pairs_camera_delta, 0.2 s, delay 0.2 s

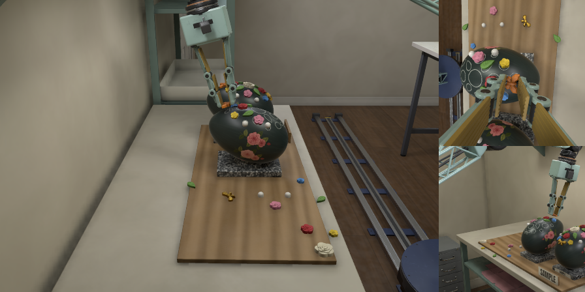R 16 -141 1115, 25 91 32, -96 18 23, 24. Base. Camera 1446, -1 -90 -43

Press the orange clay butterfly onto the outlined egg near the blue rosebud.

position x=+1 y=+4 z=+4 rotation rx=+0.5 ry=-0.1 rz=+0.1 grip=-6 | base forward=+0 left=+0 turn_left=+0.0
